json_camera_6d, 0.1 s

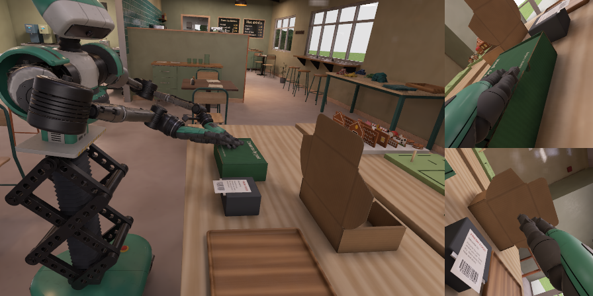R -32 43 789, 39 92 -9, 92 -39 -4, 29, tips 56 103 75, 27 143 97, 4 153 102, -17 142 101, -40 122 85. L -24 15 1187, 14 98 16, -67 -3 74, 30, tips 55 -104 75, 26 -144 96, 4 -153 102, -17 -144 98, -40 -123 85. Base. Camera 1315, 5 -92 -39
{"right": {"position": [-0.032, 0.043, 0.789], "rotation": [0.074, 0.068, 0.995, 0.918, -0.394, -0.042], "gripper": 0.029, "thumb": [0.056, 0.103, 0.075], "index": [0.027, 0.143, 0.097], "middle": [0.004, 0.153, 0.102], "ring": [-0.017, 0.142, 0.101], "little": [-0.040, 0.122, 0.085]}, "left": {"position": [-0.024, 0.015, 1.187], "rotation": [-0.726, 0.212, -0.654, -0.673, -0.026, 0.739], "gripper": 0.030, "thumb": [0.055, -0.104, 0.075], "index": [0.026, -0.144, 0.096], "middle": [0.004, -0.153, 0.102], "ring": [-0.017, -0.144, 0.098], "little": [-0.040, -0.123, 0.085]}, "base": [0.000, 0.000, 0.000]}

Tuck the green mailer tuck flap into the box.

{"right": {"position": [-0.031, 0.043, 0.789], "rotation": [0.073, 0.068, 0.995, 0.919, -0.393, -0.041], "gripper": 0.052, "thumb": [0.077, 0.052, 0.107], "index": [0.025, 0.124, 0.115], "middle": [0.005, 0.131, 0.119], "ring": [-0.015, 0.090, 0.121], "little": [-0.037, 0.099, 0.101]}, "left": {"position": [-0.025, 0.018, 1.189], "rotation": [-0.727, 0.208, -0.655, -0.675, -0.041, 0.736], "gripper": 0.027, "thumb": [0.055, -0.104, 0.075], "index": [0.026, -0.143, 0.096], "middle": [0.005, -0.147, 0.108], "ring": [-0.018, -0.143, 0.100], "little": [-0.040, -0.123, 0.086]}, "base": [0.000, 0.000, 0.000]}
